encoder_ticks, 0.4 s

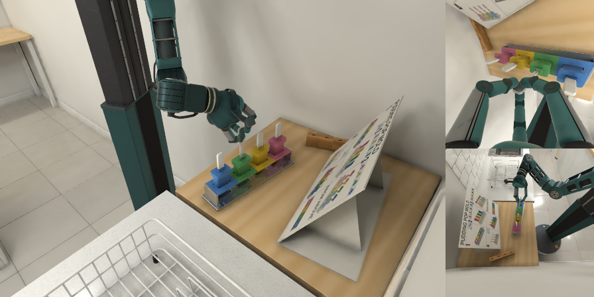R joints 61 29 87 76 -109 130, 412 -249 1111, 25 49 -83, -81 -37 -46, 8, tips 0 -12 151, 9 5 151, -12 7 152. Torso joints 838. Base. Camera 599 -906 1549, -28 76 -59, 95 32 -5
2739,2374,3039,2913,811,3530,8,0,-12,151,9,5,151,-12,7,152,838,0,0,2048

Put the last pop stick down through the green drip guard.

2739,2353,2971,2886,834,3441,0,-1,-6,148,1,7,148,4,-6,141,838,0,0,2048
